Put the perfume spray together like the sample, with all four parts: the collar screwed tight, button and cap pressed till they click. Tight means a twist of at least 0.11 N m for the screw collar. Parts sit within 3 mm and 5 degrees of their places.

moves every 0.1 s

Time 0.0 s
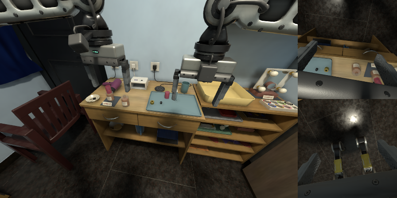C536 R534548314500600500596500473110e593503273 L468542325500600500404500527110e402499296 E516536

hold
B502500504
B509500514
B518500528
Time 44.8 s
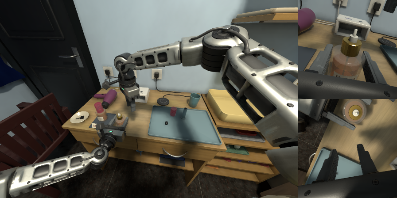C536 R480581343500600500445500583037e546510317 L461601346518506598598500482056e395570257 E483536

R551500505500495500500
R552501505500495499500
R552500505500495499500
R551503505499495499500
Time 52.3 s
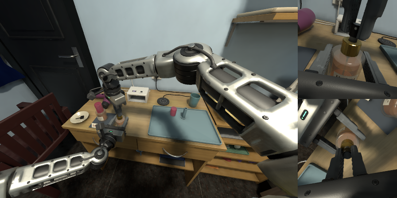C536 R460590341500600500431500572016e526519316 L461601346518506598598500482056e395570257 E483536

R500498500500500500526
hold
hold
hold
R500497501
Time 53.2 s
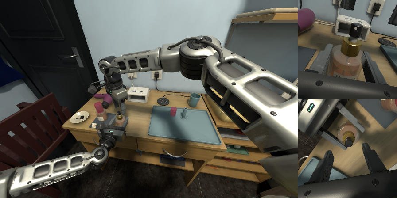C536 R465582342500600500431500573055e531514316 L461601346518506598598500482056e395570257 E483536

R546490515500504500500
R552499516500504499500
R553501517500504499500e544493501
R552500517500504500500
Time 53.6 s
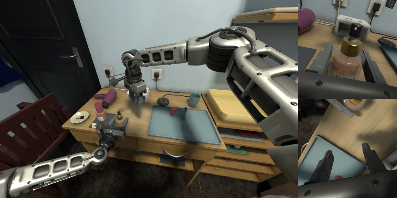C536 R483579348500600500435500576055e549511318 L461601346518506598598500482056e395570257 E483536

R552500516500504500500
R553501516499504500500
R553501517499504500500
R553501517500504499500
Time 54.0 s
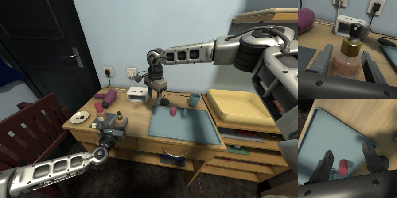C536 R509579356499600500441500580055e568511316 L461601346518506598598500482056e395570257 E483536

R552501517500504499500
R550505516500504500500
R546513515500504500500
R537523512500504499500
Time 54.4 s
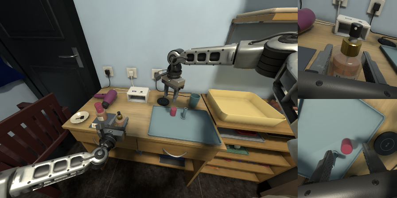C536 R530581362499600500446499584055e581514312 L461601346518506598598500482056e395570257 E483536

R525532508500503499500e508511499
R513531505
R505525502
R501515501
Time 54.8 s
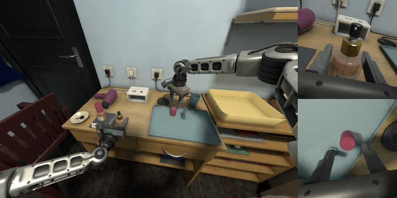C536 R537593364500600500448500585055e583519312 L461601346518506598598500482056e395570257 E483536

R500507501
hold
hold
hold
R500505500
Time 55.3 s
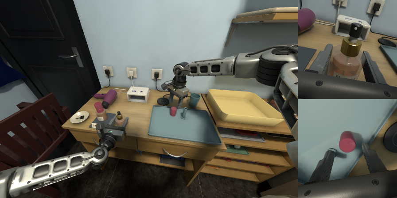C536 R537595365500600500448500585055e583519312 L461601346518505598598500482056e395570257 E483536

R500510500
R500516500
R499520501
R499522501
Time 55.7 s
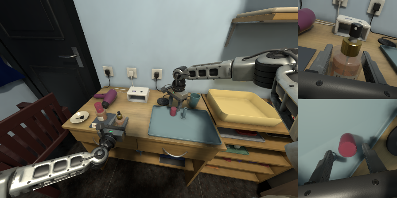C536 R537601364500600500448500585055e582522313 L461601346518506598598500482056e395570257 E483536

R500521501
R500517501
R500512501
R500507501
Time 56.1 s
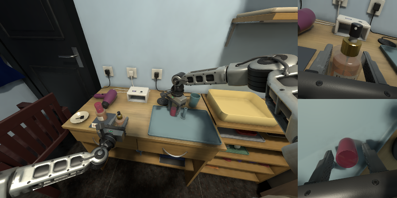C536 R537608365500600500448500585055e581525314 L461601346518506598598500482056e395570257 E483536

hold
hold
hold
R500500500500500500460
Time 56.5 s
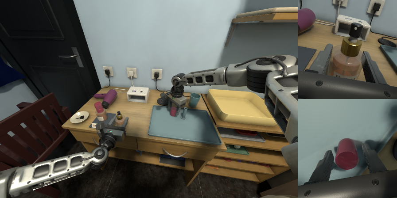C536 R537609365500600500448500585053e581526314 L461601346518505598598500482056e395570257 E483536

R500500500500500500460
R500500500500500500462
hold
R500497501
R500490501
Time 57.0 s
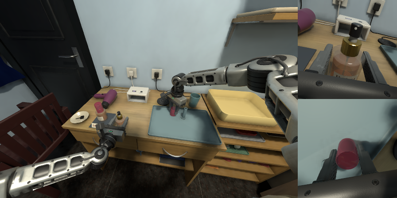C536 R537608365500600500448500585036e581525314 L461601346518505598598500482056e395570257 E483536

R499477500
R497464500
R493454499
R487450496499500500500e497477497
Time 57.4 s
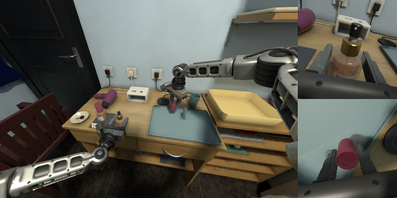C536 R536594364500600501448499585036e582519313 L461601346518505598598500482056e395570257 E483536

R477453493e490476499
R467460490
R459470488
R453480486500499500500
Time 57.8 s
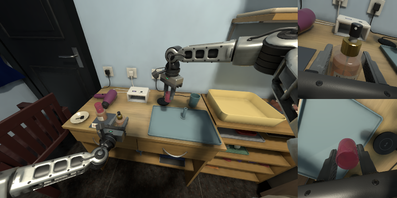C536 R523576360500600500448500585036e576511313 L461601347517505598598500483056e395570257 E483536

R449489485
R448495484
R448499484
R447501484
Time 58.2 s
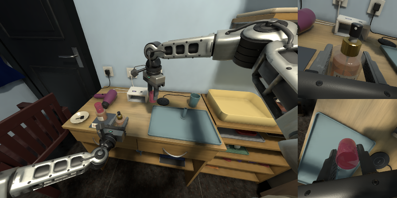C536 R501573353500600500447500585036e562508316 L461601346517505598598500483056e395570257 E483536

R447501485
R447501485e456498500
R447501484
R448500484500499500500
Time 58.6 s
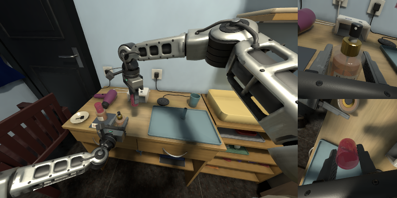C536 R478573347500600500447500585036e543508316 L461601346517505598598500483056e395570257 E483536

R452505486
R460514489
R474521492
R488523497
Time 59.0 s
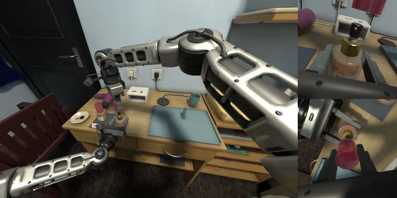C536 R461578341501600500446500584036e527513314 L461601346517505598598500483056e396570257 E483536

R497522500
R500519501
R501513501
hold
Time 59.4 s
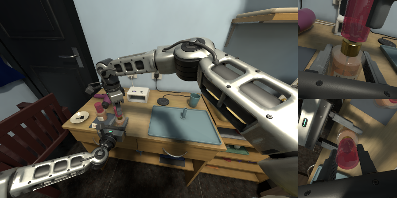C536 R460586341500600500446500584036e526516315 L461601346517505598598500483056e395570257 E483536

hold
hold
R500501500
hold
R499503501
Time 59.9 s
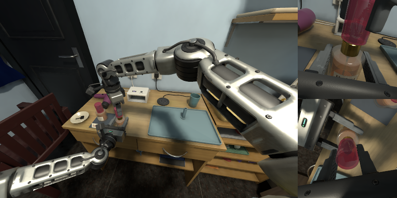C536 R461586341500600500446500584036e526517315 L461601346517505598598500483056e395570257 E483536

R499504501
R500505500
R500505500
hold
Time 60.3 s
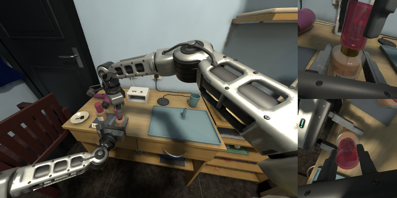C536 R460588341500600500446500584036e526518315 L461601346517505598598500483056e395570257 E483536

hold
hold
R500506501
R500513501
R500516500
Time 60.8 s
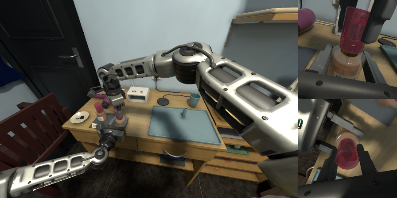C536 R460591341500600500446500584036e526519316 L461601347517505598598500483056e395570257 E483536

R500516500
R500517500
R500522500
R500523500
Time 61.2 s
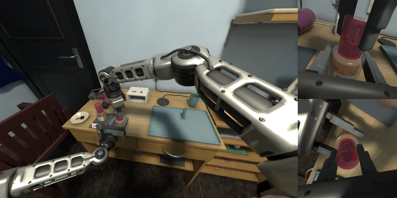C536 R461591342500600500446500584036e526519317 L462600347517505598599500483056e397569257 E483536

R500522500
R500515500
R500508500
R500502500
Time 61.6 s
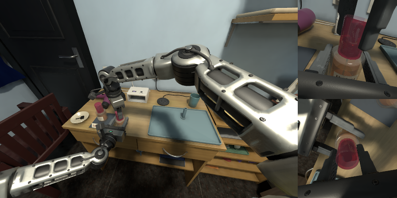C536 R462595341500600500446500584036e527522316 L462603347517505598599500483056e397573257 E483536

R500497500
R500496500
hold
hold
R500496500500500500525
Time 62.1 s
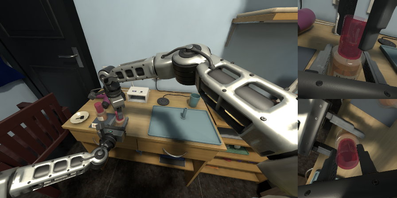C536 R460592341500600500446500584036e526520315 L461601346517505598598500482056e395570257 E483536

hold
hold
hold
hold
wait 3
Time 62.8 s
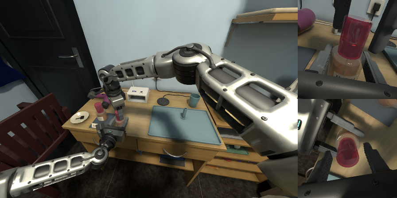C536 R460591341500600500446500584061e526519316 L461601346517505598598500482056e395570257 E483536

hold
hold
R500501501
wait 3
R499495500 L499505500498500500535
R499487500
R500474501
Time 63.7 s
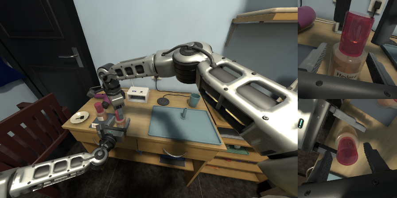C536 R460589341500600500446500584061e526518315 L461602346517507598598500483090e395570257 E483536

R501463500 L501498499
R500457500 L500497494
R500459500 L497496487
R500470500 L495493474
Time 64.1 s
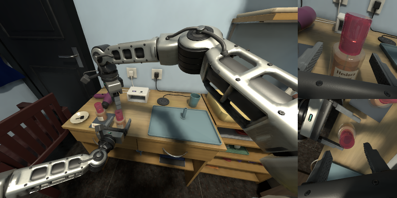C536 R460572341500600500446500584061e527510313 L461601343518507598598499482091e394570255 E483536

R500481500 L494490463
R500492500 L493489458
R500498500 L493489460e483493478
L495491470
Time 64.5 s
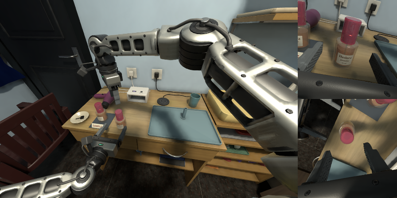C536 R461567341500600500446500584061e527508313 L458597327517507598598499483091e386568246 E483536

L496494482
L498498491
hold
hold
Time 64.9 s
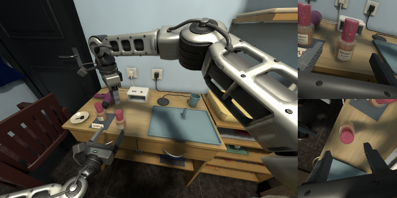C536 R460567341500600500446500584061e527508313 L457595322517507598598500483091e384567242 E483536

hold
hold
hold
hold
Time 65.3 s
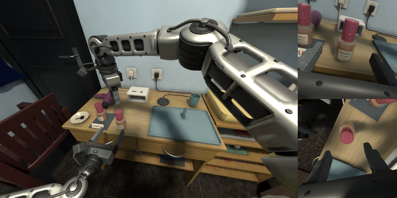C536 R460567341500600500446500584061e527508313 L457595322517507598598500483091e384567242 E483536

hold
hold
hold
hold
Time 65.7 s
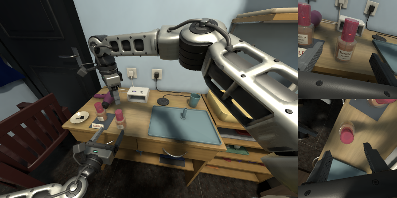C536 R460567341500600500446500584061e527508313 L457595322517507598598500483091e384567242 E483536

done
